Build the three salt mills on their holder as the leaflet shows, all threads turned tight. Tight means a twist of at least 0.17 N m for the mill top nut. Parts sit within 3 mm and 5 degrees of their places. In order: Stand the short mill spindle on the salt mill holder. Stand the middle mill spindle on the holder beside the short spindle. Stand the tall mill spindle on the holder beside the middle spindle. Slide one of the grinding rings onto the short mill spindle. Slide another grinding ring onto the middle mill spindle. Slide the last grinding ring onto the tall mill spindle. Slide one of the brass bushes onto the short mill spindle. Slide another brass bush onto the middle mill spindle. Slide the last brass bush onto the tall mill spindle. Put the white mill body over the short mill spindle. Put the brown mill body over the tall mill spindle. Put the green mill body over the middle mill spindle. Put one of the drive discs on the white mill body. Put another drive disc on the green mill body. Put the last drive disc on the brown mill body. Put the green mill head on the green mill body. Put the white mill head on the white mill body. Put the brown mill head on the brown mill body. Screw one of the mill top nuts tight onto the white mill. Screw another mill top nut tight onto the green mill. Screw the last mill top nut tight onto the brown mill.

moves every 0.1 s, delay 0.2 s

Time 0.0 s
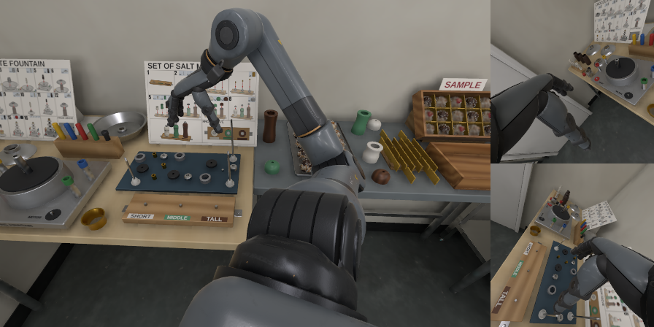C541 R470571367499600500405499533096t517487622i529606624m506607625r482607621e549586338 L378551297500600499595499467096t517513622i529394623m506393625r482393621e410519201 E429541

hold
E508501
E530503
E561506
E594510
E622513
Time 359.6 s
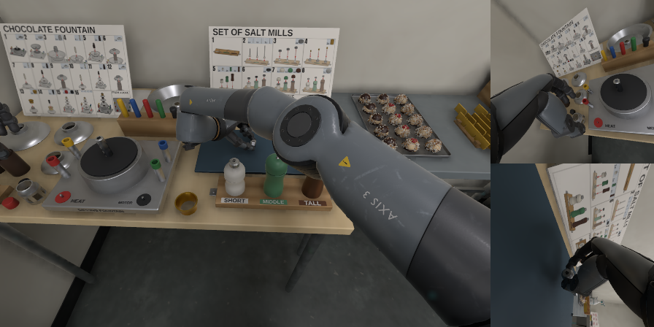C548 R505622382571571495523483596011t519525624i525561625m506545564r486542557e523551306 L389572328500600499547499412056t517490624i527417625m506417624r487460566e387512219 E500549

R500501501
hold
hold
R499500500
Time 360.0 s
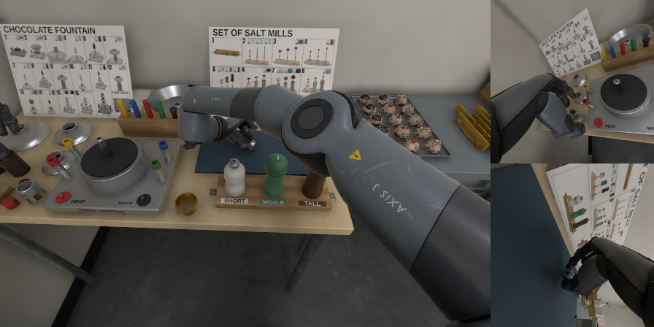C548 R505623382568574497523483596011t519525624i525561625m506545564r486542557e526551307 L389573328500600499547499412056t517490624i527417625m506417624r487460566e386512219 E500549

hold
hold
R501503500
R501505500
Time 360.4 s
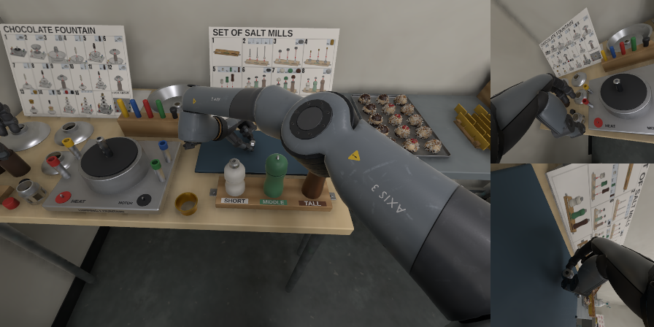C548 R504623382568574496523483596011t519525624i525561625m506545564r486542557e526551307 L390573328500600499547499412056t517490624i527417625m506417624r487460566e387512219 E500549

R500504499
hold
hold
R501501500t500508498
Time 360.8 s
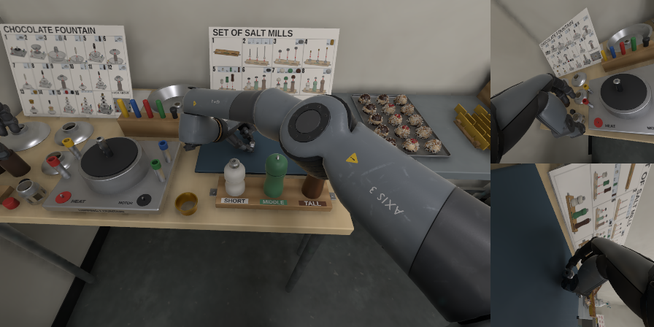C548 R504625382568574497523483596011t519525624i525561625m506545564r486542557e526552307 L390573328500600499547499412056t517490624i527417625m506417624r487460566e387512219 E500549

Rt500506499i499494498
Rt501502500i500498500
Rt501499500i500501500
Rt501499500i500501500
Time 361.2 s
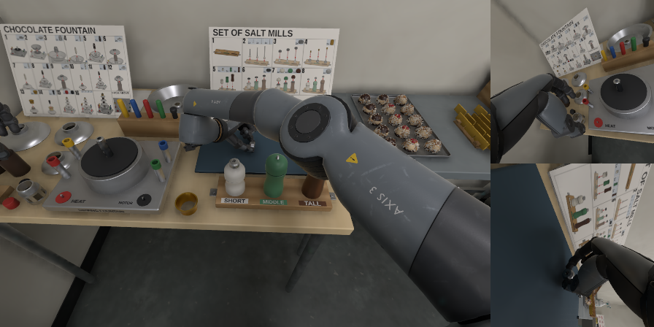C548 R504625382568574497523483596011t517525624i525561625m506545564r486542557e526552307 L389573328500600499547499412056t517490624i527417625m506417624r487460566e387512219 E500549

Rt501498500i500502500
Rt501497500i500502500
Rt501494500i501507500m500500502r500499502
Rt499488499i501512499m500499505r500499505
